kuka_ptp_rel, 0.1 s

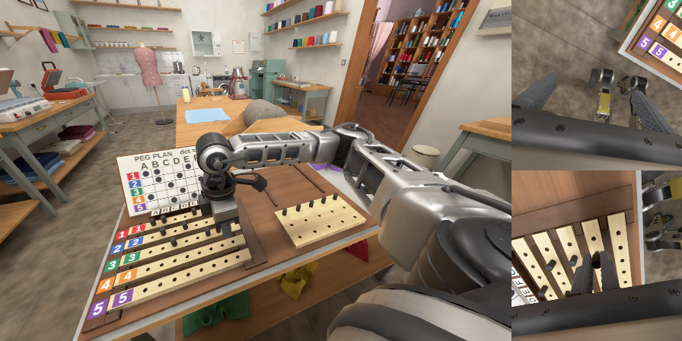R joints 83 46 -82 119 -93 95 -2, 375 -153 90, 0 0 -100, -96 26 0, 12. L joints -29 129 39 127 120 -74 55, 333 228 183, 0 0 -100, 0 -100 0, 110. Torso joints 345. Base. Head -36 33. Camera 112 -52 438, 68 -49 -55, -59 -81 0

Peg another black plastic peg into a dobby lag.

R: PTP_REL {A1 0.12, A2 -4.95, A3 -0.23, A4 -3.30, A5 -0.41, A6 0.18, A7 1.62}
R: GRIP(0.2)
